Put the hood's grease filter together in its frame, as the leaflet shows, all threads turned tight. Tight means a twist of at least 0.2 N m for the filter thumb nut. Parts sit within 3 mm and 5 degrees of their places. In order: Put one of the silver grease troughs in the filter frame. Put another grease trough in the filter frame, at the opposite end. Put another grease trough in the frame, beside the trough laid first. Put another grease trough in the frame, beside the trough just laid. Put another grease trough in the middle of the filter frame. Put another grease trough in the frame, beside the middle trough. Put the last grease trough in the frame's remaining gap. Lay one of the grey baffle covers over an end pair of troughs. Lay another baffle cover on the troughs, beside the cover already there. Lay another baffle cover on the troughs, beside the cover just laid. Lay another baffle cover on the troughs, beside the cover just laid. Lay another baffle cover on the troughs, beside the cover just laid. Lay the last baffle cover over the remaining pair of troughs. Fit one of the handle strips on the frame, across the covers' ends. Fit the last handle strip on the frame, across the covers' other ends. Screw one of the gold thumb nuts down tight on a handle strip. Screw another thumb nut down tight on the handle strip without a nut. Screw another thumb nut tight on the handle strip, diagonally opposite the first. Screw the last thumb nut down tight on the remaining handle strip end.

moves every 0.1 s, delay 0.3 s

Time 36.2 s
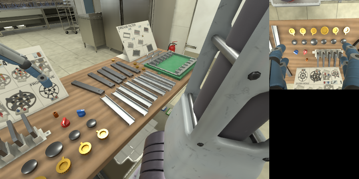C538 R436536296500600501433501426126t518426647i518574647m482574647r482426647e527469275

hold
R500501500
Re499495499
Re499490499
Re498485498
Re498482498
Re497480498
Re497480498
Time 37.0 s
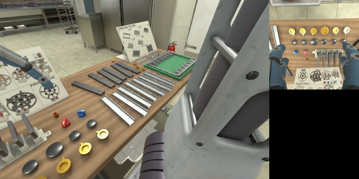C538 R435538296500600501433501426126t518426647i518574647m482574647r482426647e527469275

Re497481498
Re497483498
R500499500e498486498
Re499491499
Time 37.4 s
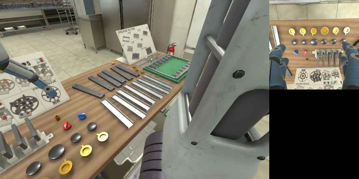C538 R434546298500600501433501426126t518426647i518574647m482574647r482426647e524469275

hold
hold
hold
hold
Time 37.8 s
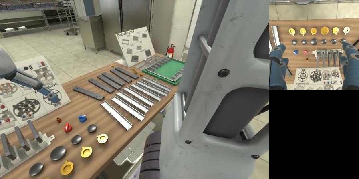C538 R432551299500600501433500426126t518426647i518574647m482574647r482426647e521469276

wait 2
B500494496
B500485490
B500472482
B500462475
B501451469
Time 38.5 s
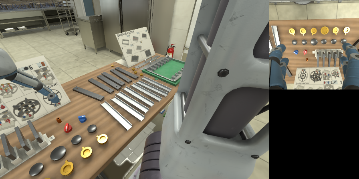C538 R432551299500600501433501426126t518426647i518574647m482574647r482426647e522469276

B503443464
B505437460
B506433456
B508430455
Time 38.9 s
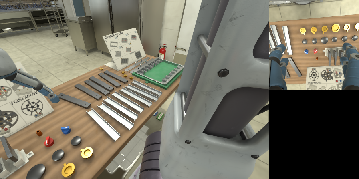C538 R432551299500600501433501426126t518426647i518574647m482574647r482426647e522469276

B511429454
B513431455
B514436457
B515442461
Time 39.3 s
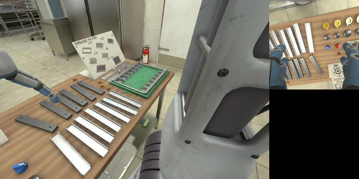C538 R432551299500600501433500426126t518426647i518574647m482574647r482426647e521469276

B515450466
B513459472
B511469479
B508479486
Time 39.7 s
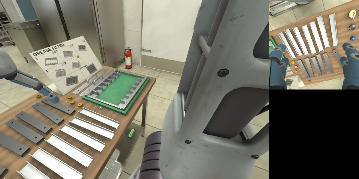C538 R432551299500600501433500426126t518426647i518574647m482574647r482426647e522469276

B504490493
hold
hold
hold
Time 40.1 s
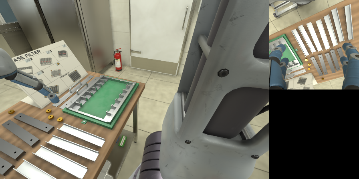C538 R432551299500600500433500426126t518426647i518574647m482574647r482426647e522469275

hold
R503508504500499500500t500501500i500499500m500499500r500501500
R506519509500497500500t500504500i500496500m500496500r500504500
R510532516500495500500t500508500i500492500m500492500r500508500
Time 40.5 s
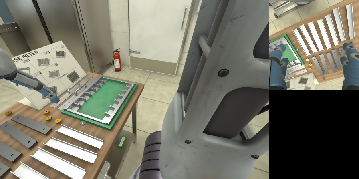C538 R432551299500600501433500426126t518426647i518574647m482574647r482426647e522469276

R513542521500493500500t500510500i500490500m500490500r500510500
R516550526500491500500t500510500i500490500m500490500r500510500
R517554528500490500500t500508500i500490500m500490500r500510500
R518556528500491500500t500506500i500489500m500489500r500511500
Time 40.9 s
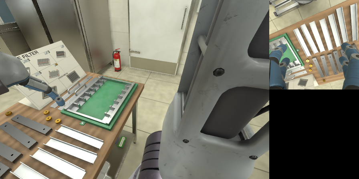C538 R434558302500600501436500423123t518430647i518569647m482569647r482431647e521469276

R518556528501491500500t500505500i500489500m500489500r500511500
R518556528501490500500t500506500i500489500m500489500r500511500
R518556528501490500500t500507500i500489500m500489500r500511500
R517553527501491501500t500508500i500489500m500489500r500511500
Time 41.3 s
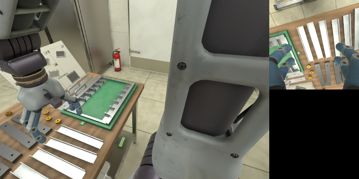C538 R441580313500600499446500416098t518442647i518556647m482556647r482444647e514469278

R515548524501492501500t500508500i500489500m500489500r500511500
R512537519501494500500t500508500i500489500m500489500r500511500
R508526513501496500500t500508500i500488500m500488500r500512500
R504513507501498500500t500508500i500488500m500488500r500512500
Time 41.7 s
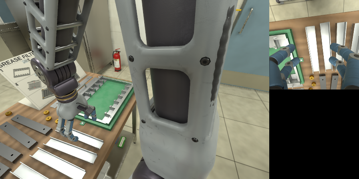C538 R448602324500600500458500409077t518450647i518543647m482543647r482457647e501471288

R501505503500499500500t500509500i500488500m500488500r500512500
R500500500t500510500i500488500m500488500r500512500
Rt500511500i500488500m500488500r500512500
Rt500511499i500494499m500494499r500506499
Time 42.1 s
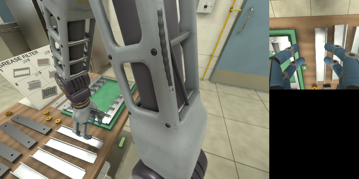C538 R452614330500600500464500407054t518460647i518530647m482530647r482470647e494474296

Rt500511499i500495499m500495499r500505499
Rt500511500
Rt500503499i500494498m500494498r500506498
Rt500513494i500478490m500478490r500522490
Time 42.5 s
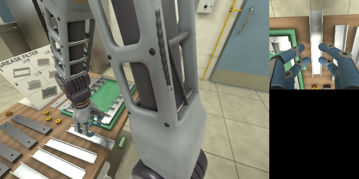C538 R452614330500600500464500407028t518473647i518517647m482517647r482483647e493474296

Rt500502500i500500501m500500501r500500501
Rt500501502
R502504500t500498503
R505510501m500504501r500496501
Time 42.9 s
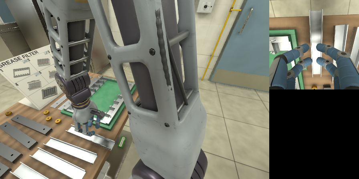C538 R452614330500600500464500407010t518483645i518509644m482509644r482491644e493474296

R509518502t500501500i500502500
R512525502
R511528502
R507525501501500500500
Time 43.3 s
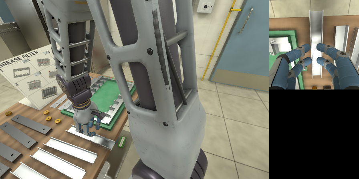C538 R453616330500600500464500407012t518485646i518514647m482514647r482486647e492474298

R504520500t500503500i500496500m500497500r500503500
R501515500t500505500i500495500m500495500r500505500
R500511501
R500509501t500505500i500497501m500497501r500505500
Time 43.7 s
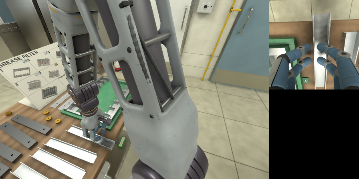C538 R457626331500600500464500407013t518485646i518514646m482514647r482486647e486478305

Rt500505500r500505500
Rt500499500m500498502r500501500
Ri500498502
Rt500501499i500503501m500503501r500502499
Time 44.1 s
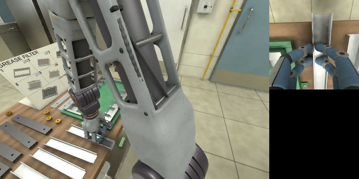C538 R457629331499600500464500407003t518490647i518509645m482510645r482490647e484479307

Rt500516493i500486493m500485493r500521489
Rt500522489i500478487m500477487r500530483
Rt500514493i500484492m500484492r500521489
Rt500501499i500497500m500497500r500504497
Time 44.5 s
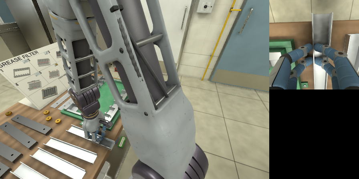C538 R456629331499600500464500407001t518490647i518507645m482507645r482490647e484479307

Rt500493501i500507503m500507503r500493501
Rt500492501i500508504m500508504r500492501
Rt500492501i500510504m500510504r500492501
Rt500493501i500511505m500511505r500493501
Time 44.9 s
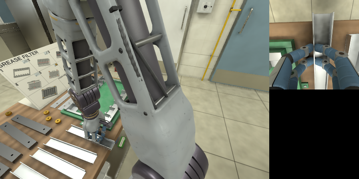C538 R457629331499600500464500407000t518493646i518507643m482507643r482493646e483479307

Ri500511505m500511505r500494501
R500506500t500496501i500512505m500512505r500495501
R500499500t500499500i500508504m500508504r500499500
R501489500t500508497i500496499m500496499r500511496
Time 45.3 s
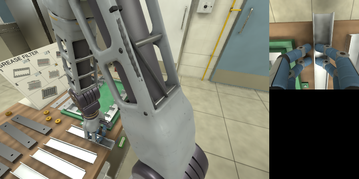C538 R457629331500600500464500407007t518486646i518509644m482509644r482486646e483479307

R501475499t500516494i500483493m500483493r500522491
R502464499t500519491i500473485m500472485r500528486
R502465499t500495503i500507503m500507503r500493503
R502474499
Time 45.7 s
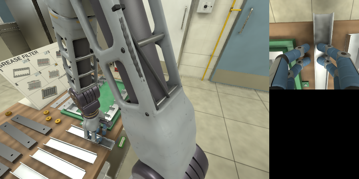C538 R457627331500600500464500407013t518485646i518514646m482514646r482485646e485478306

R501487499
R501495500
hold
R500500500
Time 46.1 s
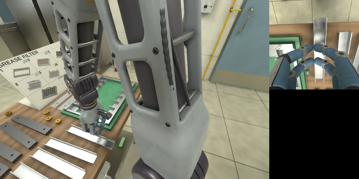C538 R458615331500600501464500407004t518489646i518509645m482510645r482490645e496473296

hold
hold
hold
hold
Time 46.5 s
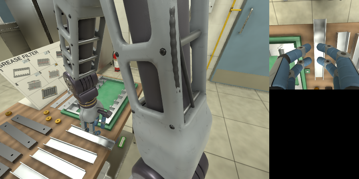C538 R458613330500600500464500407012t518486647i518514647m482514647r482486646e497473295

hold
R502509498
R505519497
R505526498
R504526499t500502500i500498500m500498500r500501501
R502524499t500506500i500495500m500495500r500504500
R502518499500500500500
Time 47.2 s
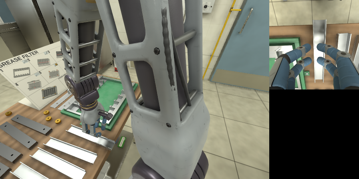C538 R459617330500600500464500407012t518486647i518514647m482514647r482486646e495474297

R500510500t500506500i500495500m500494500r500505500
R500504500t500506500i500495500m500494500r500505500
Rt500500499i500495500m500495500r500505500
Rt500502499i500498499m500498499r500503500
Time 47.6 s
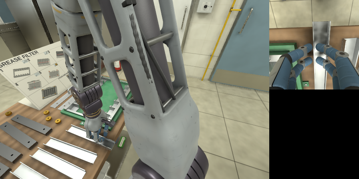C538 R460626329500600500464500407004t518490647i518511647m482511647r482489646e487477304

Rt500515492i500480489m500479488r500518490
Rt500528483i500465475m500464474r500535475
Rt500535475i500455462m500454461r500544462
R500496500m500455462r500543464
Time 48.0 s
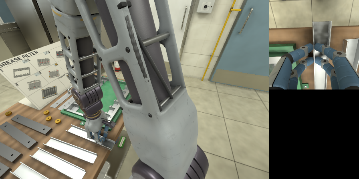C538 R460627329500600500464500407000t518492647i518508647m482508647r482492647e487478305

R500490500r500542465
R500481501t500532477m500456463
R499473501
R496467509
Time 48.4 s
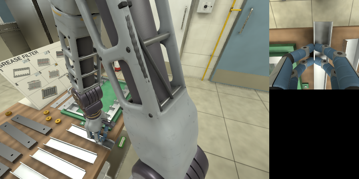C538 R460627329500600500464500407000t518495646i518507646m482506646r482494645e487478305

R492467523500499500500
R488477539
R485490550499499500500
R484500553499499500500
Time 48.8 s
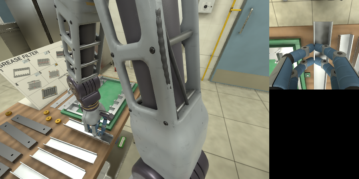C538 R459615332500600500464500407000t519495646i518507646m482506646r482494645e495474298

R485504550500499500500
R488504540501499500500
R491503530501499500500
R494501518501499501500
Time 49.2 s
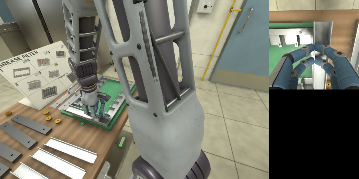C538 R453611351500600499466499406000t519495646i518507646m482506646r482494645e493476305

hold
R500500501
R500500500
hold
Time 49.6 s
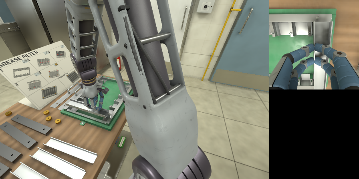C538 R450613362500600500467500406000t519495646i518507646m482506646r482494645e489480313

hold
R501502501498499500500
R502504502496498500500
R502507502496500499500
R501507501
R501507500499501498500
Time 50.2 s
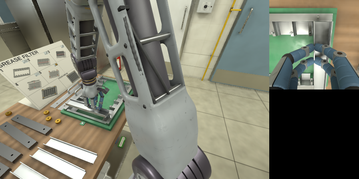C538 R450613363500600499468499405000t519495646i518507646m482506646r482494645e489480314

R501505500499501498500
R499505500499500498500
R499505500500500498500
R498505501
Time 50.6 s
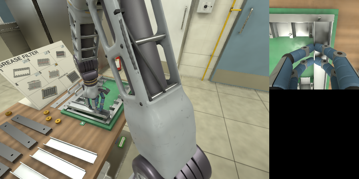C538 R451616363502600495467496406000t519495646i518507646m482506646r482494645e487482317

R497504501
R497504501500500501500
R499505500500500502500
R501507500501500503500
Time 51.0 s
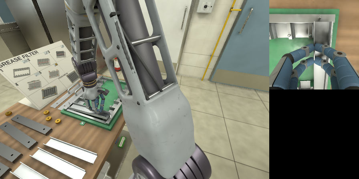C538 R451618363505600495467497406000t519495646i518507646m482506646r482494645e485483319

R501508500501500503500
R501509500501500503500
R501510499
R501509500501500502500
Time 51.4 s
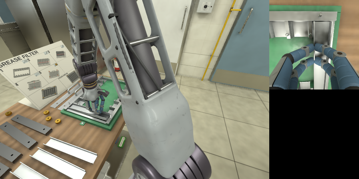C538 R450620363503600495467496406000t519495646i518507646m482506646r482494645e484484320

R501507500
hold
hold
hold
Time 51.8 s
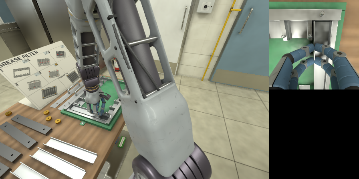C538 R450624363500600496467496406000t519495646i518507646m482506646r482494645e484485322

hold
R500500500t500517491i500473485m500474485r500525486
Rt500501500i500499500m500499500r500501500
Rt500499500i500501500m500501500r500499500
hold
Rt500500499i500500499m500500499r500500499
Rt500500499
Rt500496499i500504499m500504499r500496499
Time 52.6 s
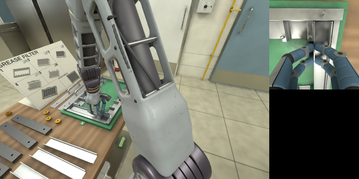C538 R450625363499600497467496406000t519493646i518509647m482508647r482492646e484485322

Rt500494500i500505500m500506500r500494500
Rt500494501m500506500r500494501
Rt500497501m500503501r500497501
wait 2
R500495500
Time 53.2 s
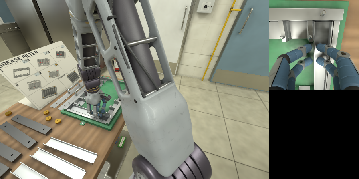C538 R450625363499600497467496406010t519487646i518513646m482513646r482487646e483486322

R500486500
R500474496t500499500
R499463489
R497464472
R495477452501499499500
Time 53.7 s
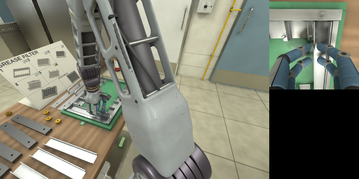C538 R451623363499600497467496406012t519486646i518514646m482514647r482486646e485484321

R493491438
R493497433501499499500
R494500434501499500500
R494500437
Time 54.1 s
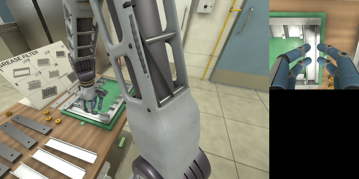C538 R449610352499600497467497405013t519485646i518514646m482514647r482486646e491477307

R495501447500499500500
R496500460
R498501475
R499500489
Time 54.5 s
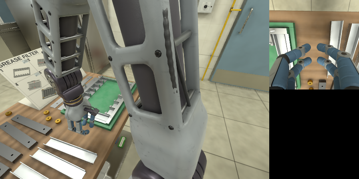C538 R447610326500600500469500405013t519485646i518514646m482514647r482486646e494473293

hold
R500500500500500500500
hold
hold
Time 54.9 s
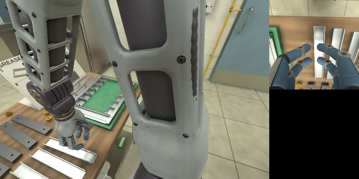C538 R446610314500600500469500405013t519485646i518514646m482514647r482486646e496472288

R498507501
R497515501
R496524501
R497529501
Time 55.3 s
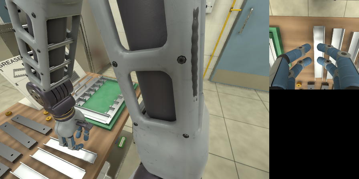C538 R446610314500600500469500405013t519485646i518514646m482514647r482486646e496472288

R497528501
R499523501t500501500i500499500m500498500
R500517500t500504500i500496500m500495500r500504500
R500513500
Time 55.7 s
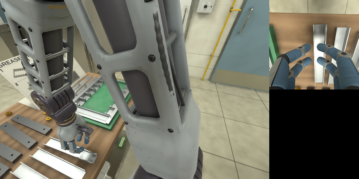C538 R444618315500600500469500405013t519485646i518514646m482514647r482486646e487475293

R500508500t500504500i500496500m500494499r500504500
Rt500504500i500496500m500494499r500504500
Rt500504500i500496500m500495500r500504500
Rt500505500i500496500m500501500r500504500
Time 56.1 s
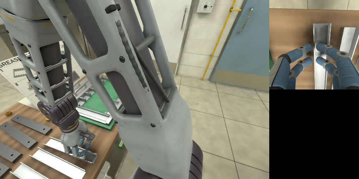C538 R444626315500600500469500405007t519488646i518512646m482511647r482488646e479478297

Rt500499500i500495500r500499500
Rt500512494i500483491m500480490r500518491
Rt500525484i500466476m500463475r500534477
R500496500t500534475i500457462m500455463r500545463
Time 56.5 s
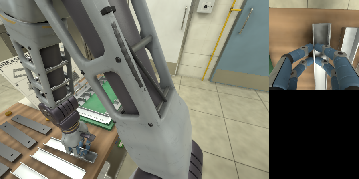C538 R444627315500600500470500405000t519492647i518508647m482509647r482491647e478479297

R500489500t500533476i500458464m500457464
R500477501500501500500t500532477i500459465m500457465r500543464
R500465504500503500500t500531478i500458465r500543465
R500461516500512500500
